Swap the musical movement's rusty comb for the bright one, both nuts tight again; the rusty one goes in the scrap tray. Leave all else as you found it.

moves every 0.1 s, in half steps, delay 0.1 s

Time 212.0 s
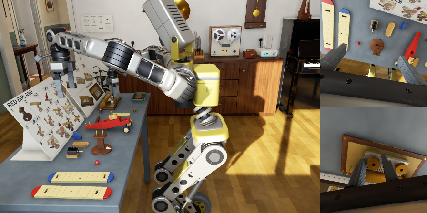C521 R418637662500600501542501409033e489570670 L404576497500600500503500600110e465534460

R500500500500450500500
R500500500500406500500e503498501
R500500500500384500500
R500500500500378500500
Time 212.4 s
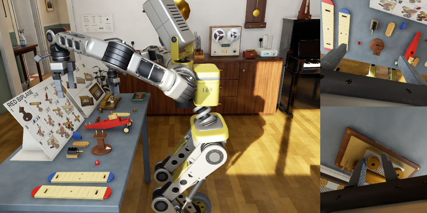C521 R418637662500600500571500429033e488570670 L404576497500600500503500600110e465534460

R500500500500378500500
R500498500500378500500e502494499
R500500500500380500500
R500498500500380500500
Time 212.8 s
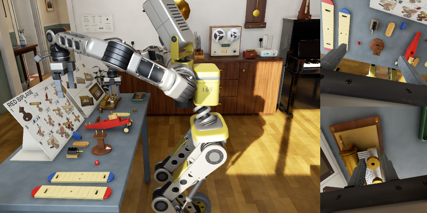C521 R418638662500600500599500511033e488570670 L404576497500600500502500600110e465534460

R500500500500378500500
R500500500500378500500
R500500500500378500500
R500500500500380500500e503498501
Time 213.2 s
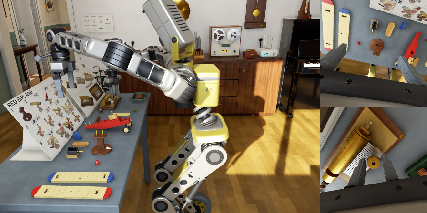C521 R418637662500600500553500585033e488570670 L404576497500600500503500600110e465535461

R500500500500380500500
R500500500500378500500
R500500500500378500500
R500500500500380500500
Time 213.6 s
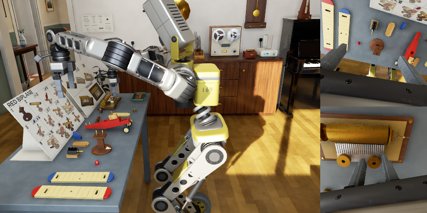C521 R418637662500600500467500595033e488570670 L404576497500600500502500600110e465534460

R500500500500380500500e502494499
R500500500500378500500
R500498500500378500500
R500500500500378500500
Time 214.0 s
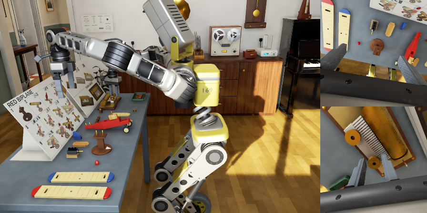C521 R418637662500600500406500534033e489570670 L404576497500600500502500600110e465535461

R500500500500380500500
R500500500500380500500
R501500502500378500500e500498500
R501500502500386500479
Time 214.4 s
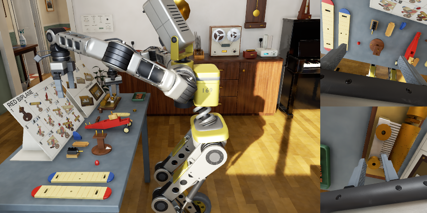C521 R418637662500600500415500448033e489571670 L404576497500600500502500600110e465535461

R498500501500428500500
hold
hold
R500502500
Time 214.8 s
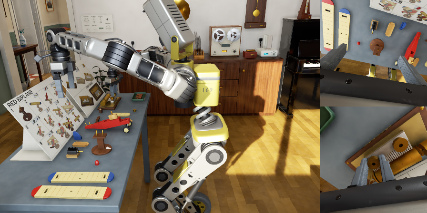C521 R418637662500600500454500411025e489571670 L404576497500600500502500600110e465534460

hold
hold
R500502500500550500500
R500502500500600500500
R500502500500620500500
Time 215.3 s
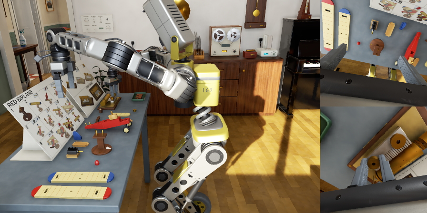C521 R418637662500600500443500418025e489571670 L404576497500600500502500600110e465534460

R500502500500620500500e499492498
R501502502500620500500
R501502502500622500500
R501502502499622498500
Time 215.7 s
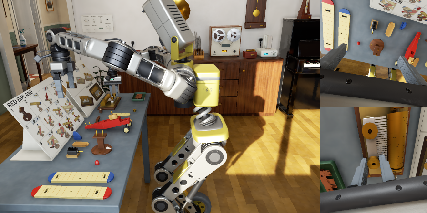C521 R418637662499600500400499504025e489570670 L404576497500600500502500600110e465535460

R503502501500622500500
R503502501500622500500
R503502501497622499500
R503502501500620500500e500496500
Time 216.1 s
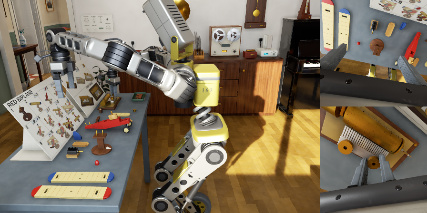C521 R417637662500600500441499581025e488571670 L404576497500600500502500600110e465535460

R504502500500620500500
R504502500499622498500
R504502500499622498500
R504502500499622498500e502494499
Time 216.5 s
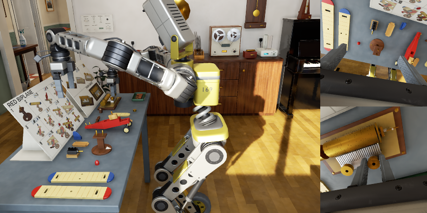C521 R417637662499600500526500597025e489570670 L404576497500600500502500600110e465534460

R503502498497622499500
R503502498497622499500
R503502498497620499500
R503502498497620499500
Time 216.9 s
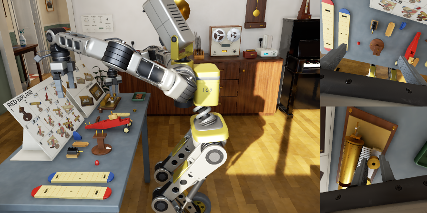C521 R417637662500600501592500540025e488570670 L404576497500600500503500600110e465534460

R502502496498622501500e500494500
R502502496498622501500
R501502497498620501500
R501502497498620501500
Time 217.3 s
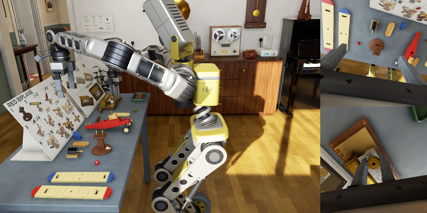C521 R418637662500600500588500453025e488569670 L404576497500600500503500600110e465534460

R501502497498614501510
R501502497498572501508
R501502497500526500500
hold
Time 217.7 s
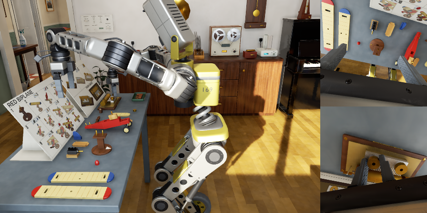C521 R418637662500600500542500409025e489570670 L404576497500600500502500600110e465534460

hold
hold
R498500501498492501500
R498500501500450500500
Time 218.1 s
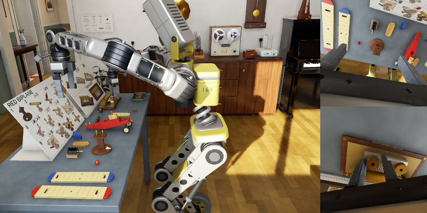C521 R418638662500600500542500409033e488570670 L404576497500600500502500600110e465534460

R500498500500406500500e497498499
R500498500500384500500
R500500500500380500500
R500502500500378500500
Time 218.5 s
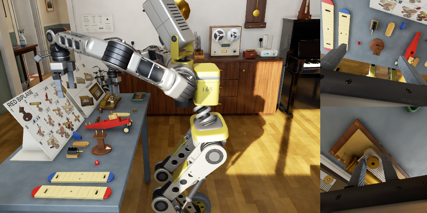C521 R418637662500600500590500456033e488570670 L404576497500600500502500600110e465534460

R500500500500378500500e499494498
R500500500501378502500
R500498500501378502500
R500500500500380500500
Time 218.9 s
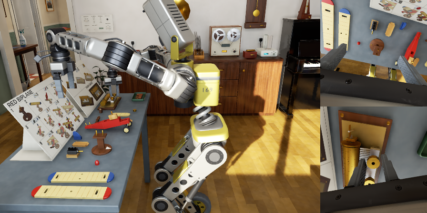C521 R418637662499600500590501543033e488569670 L404576497500600500502500600110e465534460

R500500500502380499500
R500500500500378500500
R500500500500378500500
R501502502500380500500e500500500
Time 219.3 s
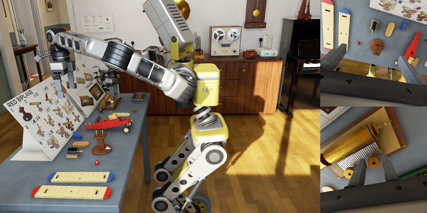C521 R418637662500600500534500594033e489570670 L404576497500600500502500600110e465534460

R500500500500378500500
R499500498500378500500
R500500500500380500500
R500500500500380500500e502494499
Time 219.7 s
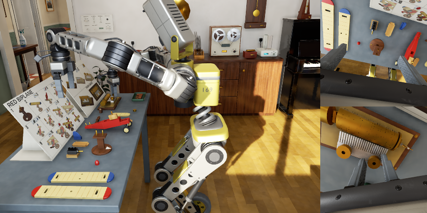C521 R418637662500600500447500585033e488571670 L404576497500600500503500600110e465534460

R500500500500378500500
R500500500500378500500
R500500500500378500500
R500500500500380500500
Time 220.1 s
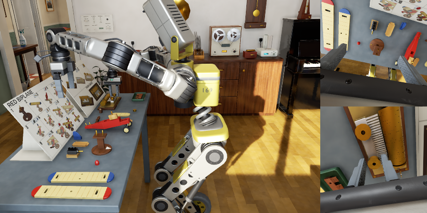C521 R418637662500600500400500501033e488571670 L404576497500600500502500600110e465535460

R500500500500380500500
R501500502500378500500
R500500500500386500479e500498500
R500500500500428500500
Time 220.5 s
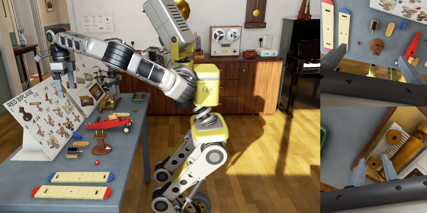C521 R418637662500600500436500423033e489572670 L404576497500600500503500600110e465534460

hold
hold
hold
hold
R500500500500550500500
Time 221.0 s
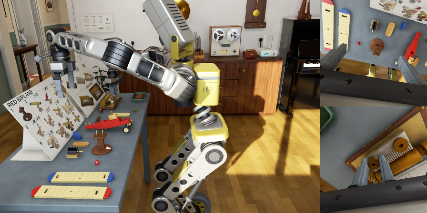C521 R418637662500600500454500411023e489571670 L404576497500600500502500600110e465534460

R500500500500600500500
R500500500500620500500
R500500500500620500500e499494498
R501500502500620500500
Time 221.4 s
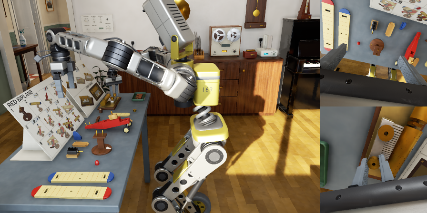C521 R418637662500600500408500461023e489572670 L404576497500600500502500600110e465534460

R501500502500622500500
R501500502500622500500
R501500502500622500500
R503500501500622500500e500496500
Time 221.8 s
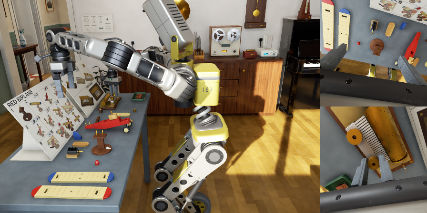C521 R417637662500600500412500547023e488571670 L404576497500600500502500600110e465534460

R503500501500620500500
R503500501500620500500
R504500500500622500500
R504500500498622501500e503494501
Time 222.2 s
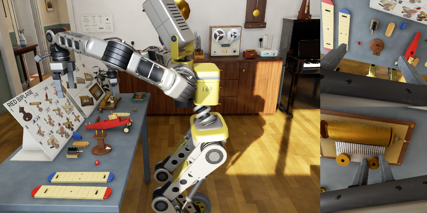C521 R417637662500600500482500598023e488571670 L404576497500600500502500600110e465534460

R504500500500622500500
R504502500499620498500
R503502498499620498500
R503502498499622498500
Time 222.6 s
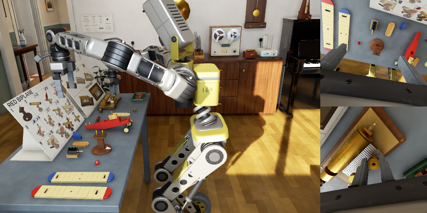C521 R417637662499600500565500576023e488570670 L404576497500600500503500600110e465534460

R503502498497622499500
R503502498497620499500e500496500
R502502496498620501500
R502502496498622501500
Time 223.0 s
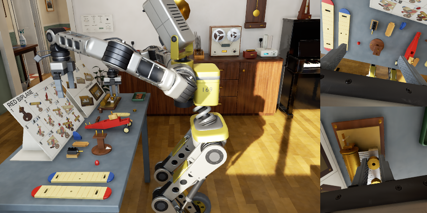C521 R418638662500600501600500496023e488570670 L404576497500600500503500600110e465534460

R502502496498622501500
R501502497498620501500e500498500
R501502497498612501510
R501502497498572501500
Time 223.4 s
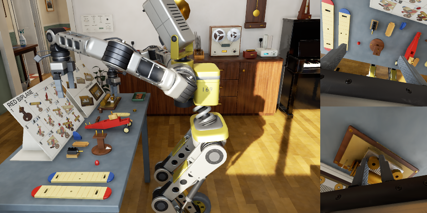C521 R418638662500600501560501420026e488570670 L404576497500600500502500600110e465534460

hold
R500498500500504500500
R500498500500492500500
R498500501500452500500
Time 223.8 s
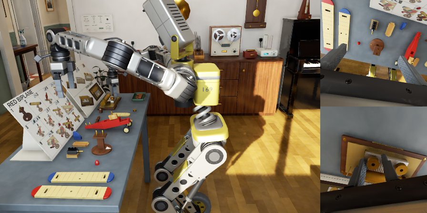C521 R418638662500600500542500409033e488569670 L404576497500600500502500600110e465534460

R500500500500408500500
R500500500500384500500e502494499
R500500500500380500500
R498498501500380500500
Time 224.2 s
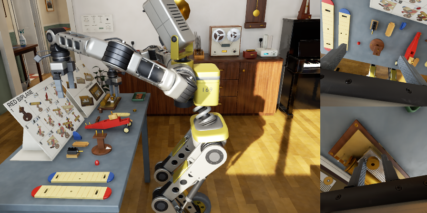C521 R418638662500600500589500455033e488569670 L404576497500600500502500600110e465534460

R500500500500382500500
R500500500500382500500
R500500500500380500500
R500500500501380502500
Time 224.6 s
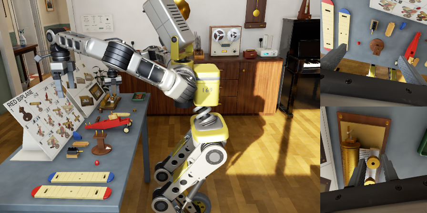C521 R418638662500600500592500540033e488570670 L404576497500600500503500600110e465534460

R500500500501382502500e503496501
R500500500500382500500
R500500500500380500500
R500500500500380500500
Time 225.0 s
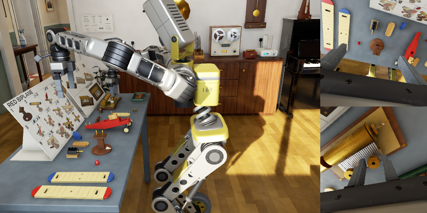C521 R418638662500600500527500596033e488570670 L404576497500600500503500600110e465534460

R500500500500382500500
R500500500501382502500
R500500500501380502500e500496500
R500500500500380500500
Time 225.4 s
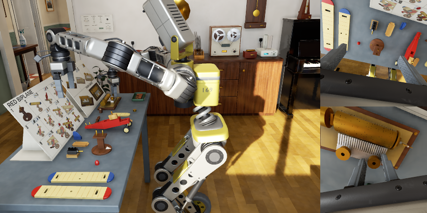C521 R418638662499600500443500582033e489571670 L404576497500600500502500600110e465534460

R500498500500382500500
R500500500500382500500
R500500500500380500500
R500500500502380499500
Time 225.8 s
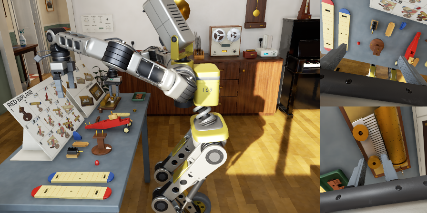C521 R418637662500600500400500509033e489571670 L404576497500600500502500600110e465534460

R500500500502382499500e499496498
R500500500500382500500
R500500500500380500500
R501500502500380500500
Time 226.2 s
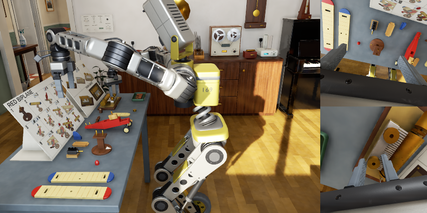C521 R418637662500600500422500437033e489571670 L404576497500600500503500600110e465534460

R500500500500390500479
R500500500500430500500
hold
R500500500500496500500
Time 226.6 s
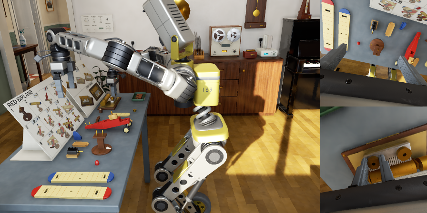C521 R418637662500600500487500401023e489572670 L404576497500600500502500600110e465534460

hold
hold
R500500500500550500500e499492498
R500500500500598500500
R500500500500618500500
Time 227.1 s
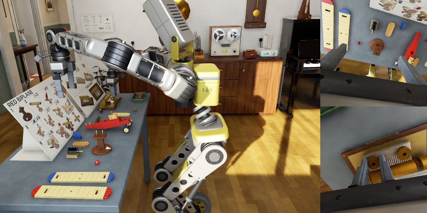C521 R418637662500600500483500401023e489571670 L404576497500600500502500600110e465534460

R500500500500618500500
R500500500500618500500
R500500500500620500500
R501500502500620500500e502492499
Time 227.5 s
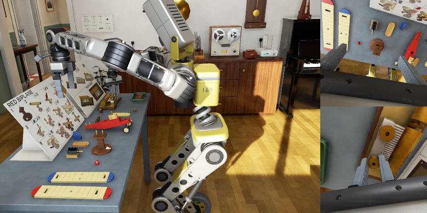C521 R418637662500600500409500458023e489571670 L404576497500600500502500600110e465534460

R501500502500620500500
R501500502500620500500
R503500501498620501500
R503500501498618501500
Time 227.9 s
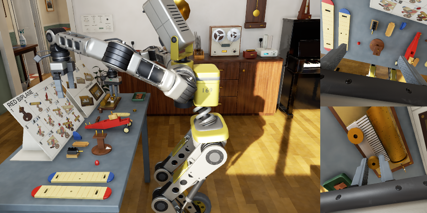C521 R417638662500600500410500543023e488571670 L404576497500600500502500600110e465535460

R503500501500618500500
R503500501500620500500e500496500
R504500500500620500500
R504500500499620498500
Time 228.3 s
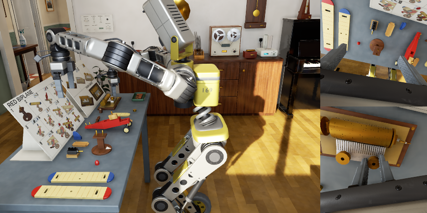C521 R417638662499600500476500597023e488571670 L404576497500600500503500600110e465534460

R504500500497620499500
R503500498498620501500e500494500
R503500498497618499500
R503500498497618499500
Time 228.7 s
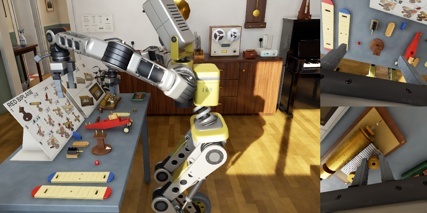C521 R417638662499600501560500580023e488570670 L404576497500600500502500600110e465534460

R503500498497620499500
R503500498498620501500
R503500498498618501500
R502500496498618501500e500494500
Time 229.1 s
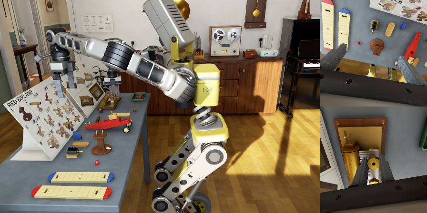C521 R418638662500600500599500516023e488570670 L404576497500600500502500600110e465534460

R501500497498620501500
R501500497498620501500
R501500497498610501510
R501500497498570501500
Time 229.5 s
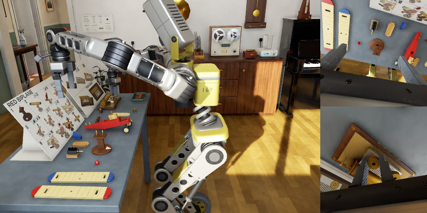C521 R418638662500600501567501426023e488569670 L404576497500600500503500600110e465534460

R502500499498526501500
hold
R500500500500492500500
R500500500500452500500
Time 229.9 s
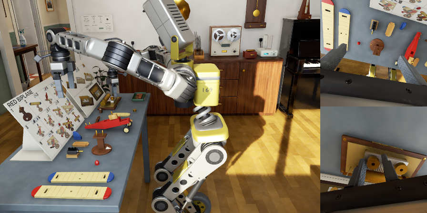C521 R418638662500600500541500409033e489570670 L404576497500600500502500600110e465534460

R498500501500406500500
R498502501500384500500e499496498
R499500498500382500500
R500498500501382502500
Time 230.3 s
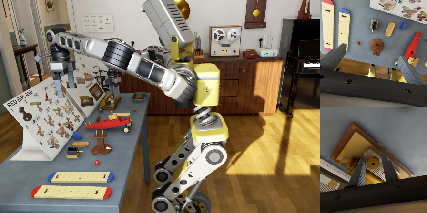C521 R418638662500600500577500437033e488570670 L404576497500600500502500600110e465534460

R500500500501380502500
R500500500502380499500
R500500500502382499500
R500500500500382500500e500498500
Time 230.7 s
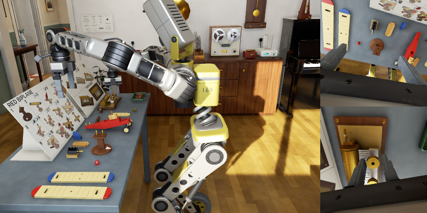C521 R418638662500600500595500530033e489570670 L404576497500600500502500600110e465534460

R500502500500380500500
R500500500500380500500
R500500500500382500500
R500500500500382500500
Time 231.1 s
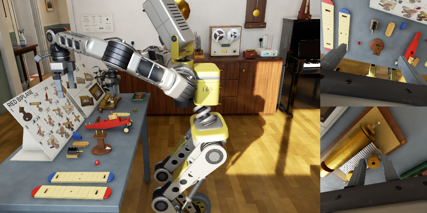C521 R418638662500600500547500588033e488570670 L404576497500600500503500600110e465534460

R500500500500380500500e502496499
R500500500500380500500
R500498500500382500500
R500500500500382500500
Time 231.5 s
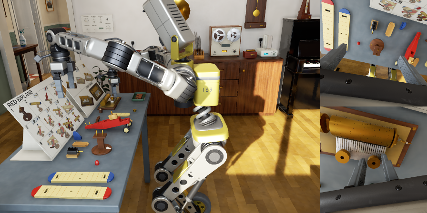C521 R418638662500600500462500593033e488570670 L404576497500600500502500600110e465534460

R500500500500380500500
R500500500500380500500
R500500500500382500500e502494499
R501500502500382500500
